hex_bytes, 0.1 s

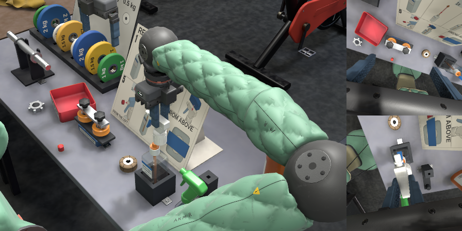R -26 758 897, 0 100 -1, 76 0 65, 18. L -195 669 1157, 0 100 0, 74 0 -67, 110. Camera 1028, 1 64 77, 100 -1 0

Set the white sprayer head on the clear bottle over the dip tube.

8207F382C8008007FFFDB7FD7F58008008007FF000
